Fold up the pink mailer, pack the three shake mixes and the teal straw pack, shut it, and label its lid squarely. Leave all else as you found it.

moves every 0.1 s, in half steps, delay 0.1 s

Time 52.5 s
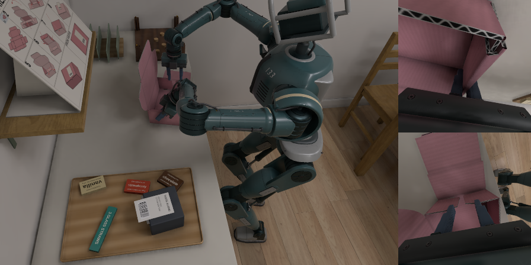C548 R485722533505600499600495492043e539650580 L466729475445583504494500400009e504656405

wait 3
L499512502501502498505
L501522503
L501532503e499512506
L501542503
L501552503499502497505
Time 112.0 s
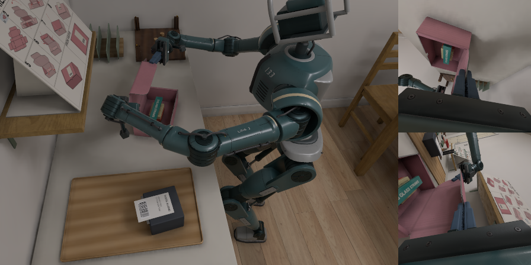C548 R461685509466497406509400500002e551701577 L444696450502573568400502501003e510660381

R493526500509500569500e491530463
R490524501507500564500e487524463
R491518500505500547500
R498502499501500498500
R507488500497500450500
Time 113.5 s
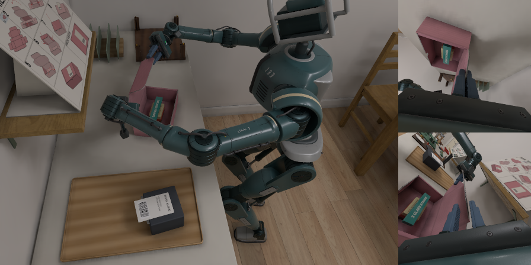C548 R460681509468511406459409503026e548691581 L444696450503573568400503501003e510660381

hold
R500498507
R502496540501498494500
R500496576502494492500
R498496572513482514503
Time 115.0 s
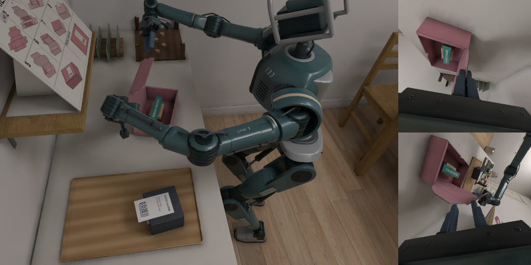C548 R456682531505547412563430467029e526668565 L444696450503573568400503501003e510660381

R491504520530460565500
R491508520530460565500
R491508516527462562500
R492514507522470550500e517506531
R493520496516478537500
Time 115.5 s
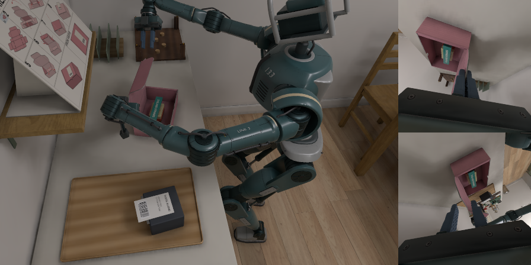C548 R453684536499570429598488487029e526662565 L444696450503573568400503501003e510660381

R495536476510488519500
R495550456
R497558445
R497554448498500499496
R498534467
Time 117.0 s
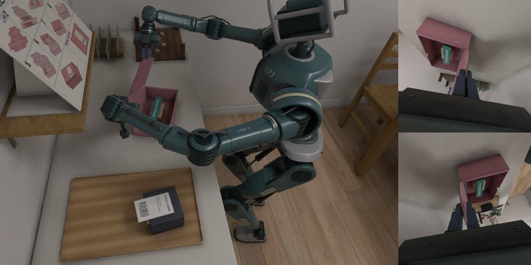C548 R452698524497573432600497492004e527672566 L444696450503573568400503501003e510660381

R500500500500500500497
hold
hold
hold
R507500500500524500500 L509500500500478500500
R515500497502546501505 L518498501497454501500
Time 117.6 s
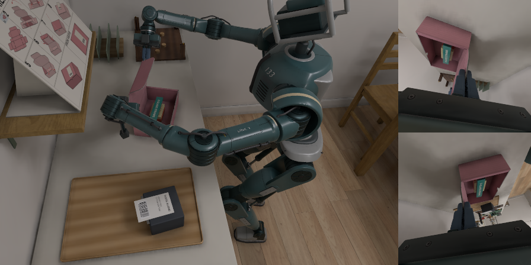C548 R452698524496573432600497491002e529673568 L444696450502573568400503500003e511659378

R522500494502558501500 L526498503499442502500
R520498493501562498500e562514565 L522496506500440500500e537464447
R519498490501564498500 L520496509500438500500
R519498488501562498500 L519496511498440499500
R518500485501562498500 L518496513498440499500
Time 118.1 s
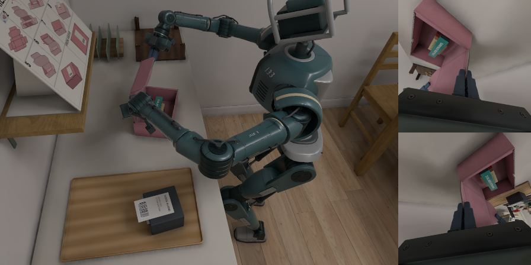C548 R456698522464574443583498445002e543678583 L449696451470574560411502454003e519653367

R514500483501562498505 L517498514498440499500
R513502482501562498500 L515498518498440499500
R511500481501562498500 L511498520500438500500
R508500477501562498500 L509498521500438500500e472470558
R505502475501564498500 L506498522500436500500e467470573
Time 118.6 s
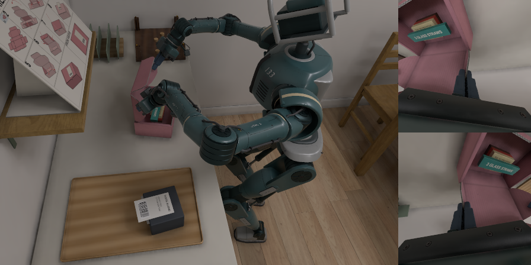C548 R460697518439574472540499409002e545677585 L454696455443575534449501414003e518642371

R504502477500560500500 L506498522500442504500
R507504479500556504500 L511502520501448510500
R514510483500542516500 L520508514504464521500
R525516489501522531500 L529514505505484535500
R532522496502506540500e525532517 L534520501506496542500e488524509
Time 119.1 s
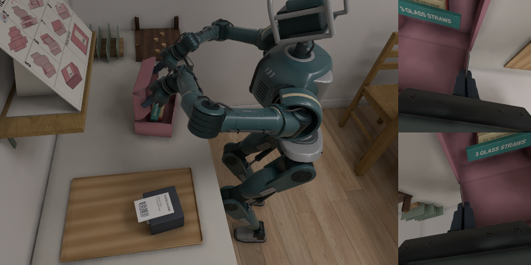C548 R463698513427568509488499401002e536681574 L457697459426567502497500400003e510639388

R533526498505500544500e533534523 L532522500505500544500e485528514
R532528497505500544500 L530526501505500544500e482540527
R527532497505500544500 L530528501505500544500e480548535
R524532498506498545500 L528528500505502544500e481554537
R522532499507498543500 L525530500503506543500e484562532
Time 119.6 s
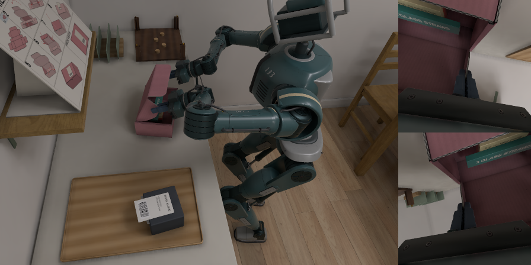C548 R471704512408537511487497401002e543689578 L464702458407536503498501400003e507647393

R519532499508496542500 L521528500502506540500e488572521
R513530501509494537500e518520501 L516528500502506536500e494576510
R509522500510494527500e518520501 L511520501501506526500e498556503
R503512499506498513500 L506510501502504513505
L502502504501504503500
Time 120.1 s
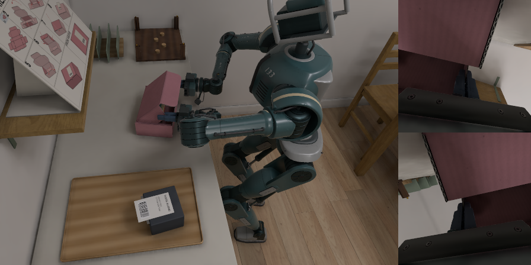C548 R476712512400502508492499400002e551698580 L469710457400502506494500400003e505664398

hold
hold
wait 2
R496500500503500499515
hold
hold
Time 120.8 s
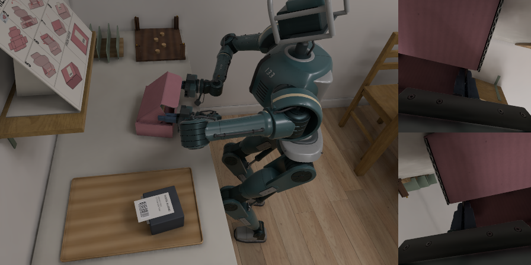C548 R476712512400502508492499400002e551698580 L469710457400502507493500400003e505664398

hold
hold
L499500497
R516490500500498491500
R546476496499490474500
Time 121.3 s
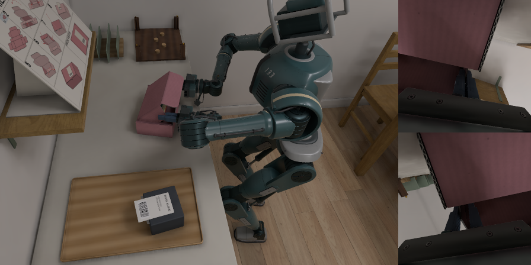C548 R476712512400502508492500400017e551698579 L469710458400502508492500400003e505664398

R553470512504484456500
R535480543516476447500e545404574
R512488560524470447540e555384573
R498486561527470449540e555392561
R490480550527468453540
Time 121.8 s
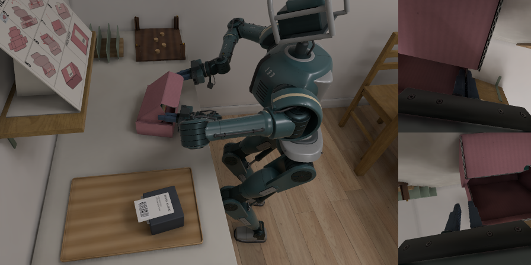C548 R484707519408538494510509401018e559680593 L469710458400502508492499400003e505664398

R487470534526466455540
R488460521523464456540
R486454508524460454540
R487454499526454450540
R489462482527450449537
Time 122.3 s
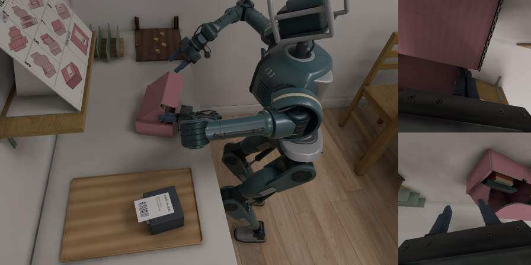C548 R480697528439577481551520416068e559659596 L469710458400502508492499400003e505664398

R491470463523448448500
R491484439520446449500
R493496420517444450500
R493504408517444450500
R491506403514446451500
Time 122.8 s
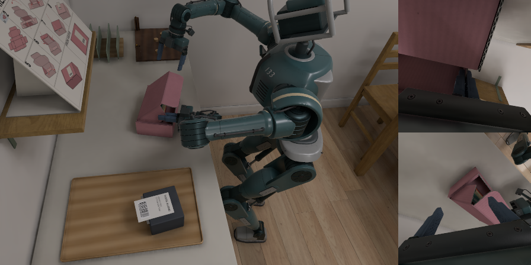C548 R478691516485597479586503449100e538652580 L469710458400502508492499400003e505664398

R491506407515448453500
R493506415513452457500
R493506427511460465500
R497504457506476481500
hold
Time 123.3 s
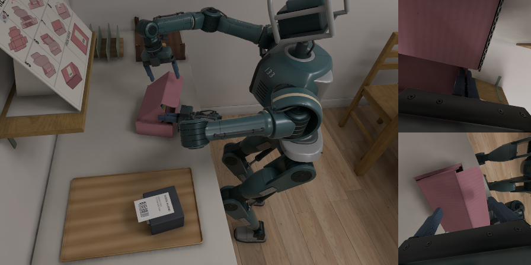C548 R476693492534594496594466492100e517651538 L469710458400502508492499400003e505664398

R499500502500500500500
hold
hold
R505526507500502500496e502506517 L500500500502500501490
R509552517501502498493
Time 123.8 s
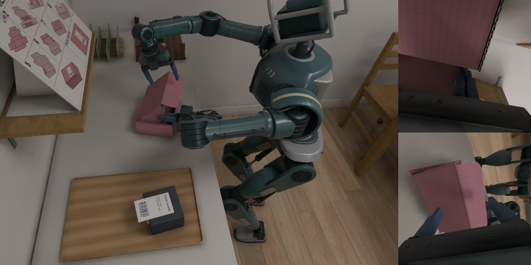C548 R476693491535594497593465493100e517651537 L469710458400502508492499400003e505664398

R505554515499502497500
R501538505 L500500500502500501515
R500520500
hold
hold
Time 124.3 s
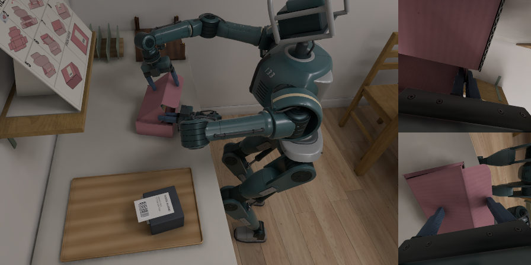C548 R477702494535594496593465492093e518655542 L469710458400502508492500400016e505664398

L504498500499500497500
L527484497498506483500e508490461
L550470489493512468500e515474433
L543474469483520458500e533440406
L520486454471524454483e551422386
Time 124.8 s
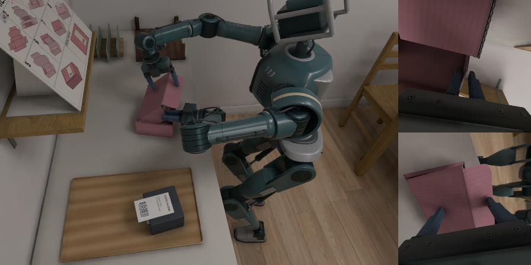C548 R477703494535594496593465492093e518655542 L475707457402514512488499401017e506662391

L491496439462528453500e575430368
L470504435455532458500e585446380
L445508443450534467500e566460420
L427510458447538472500e536466470
L421514478451542472500e508464502
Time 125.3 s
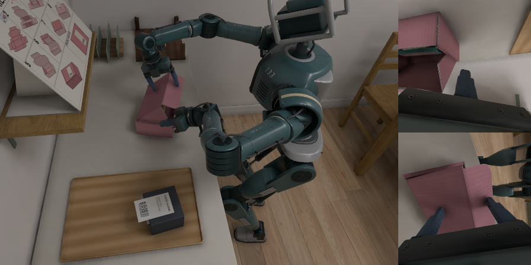C548 R477703494535594496593465492093e518655542 L470706442422559522456474414000e524644362

L428516493460546470500
L436514507471546470500e479456545
L445510515482542471500e473484542
L451512521486540471500e466516540
L451514530487542470500e455546546
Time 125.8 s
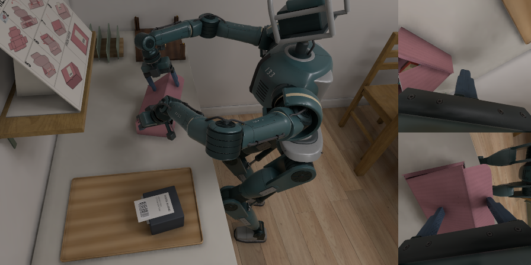C548 R477703494535594496593465492093e518655542 L454709442448581528423469444000e521637369

L454518536489544466500e448558563
L463520548498548467500
L471522564508550470500
L479524573515548474500
L488526581518544480500
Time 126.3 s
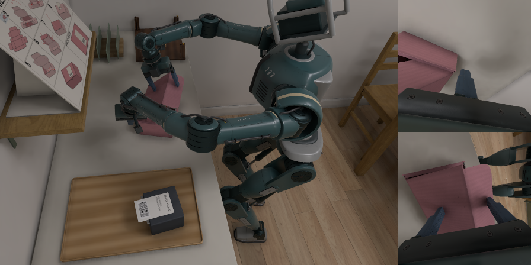C548 R477703494535594496593465492093e518655542 L443712453487591539402493483000e508651387

L495526585521536484500
L503528592515522490500
L509528593507510495500
L518524582e505510556
L524518560
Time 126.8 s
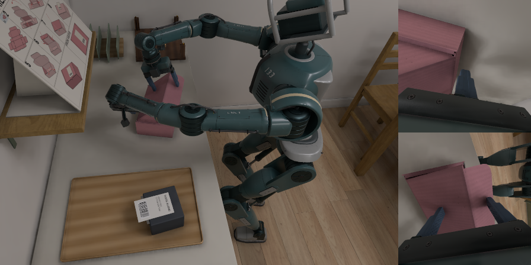C548 R477703494535594496593465492093e518655542 L443719476511585552401507511000e503666415

L515508530501500503500
L506504510
hold
hold
R503506499501500510495
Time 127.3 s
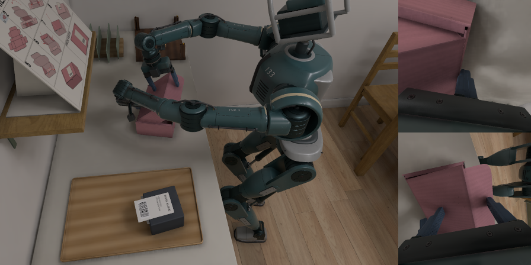C548 R477703494535594496593465492093e518655542 L446722484511585552401506511000e504666418

R503512499502500517488
R503514499501502522500
R500514500501502522494
R497514501502500524500
R496514500503500523491
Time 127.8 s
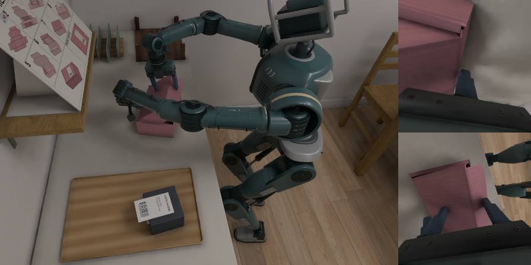C548 R478706494519598498598481491076e520655550 L446722484511585552401506511000e504666418

R494512499503500523500
R496514500501500522493
R497516501502500524500e512492528
R500520500501500526500
R502520501501500526500
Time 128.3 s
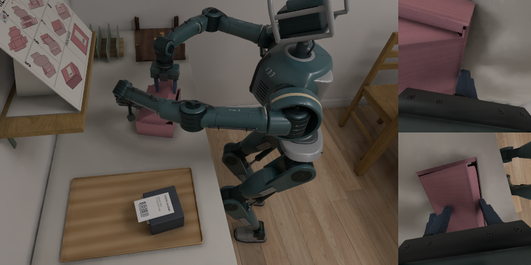C548 R477709494500600500600500491062e521654555 L446722484511585552401506511000e504666418

R504524500501500526500
R506526501504500525500
R507524500503500523504
R507522500502500517500
R509520500500500507508
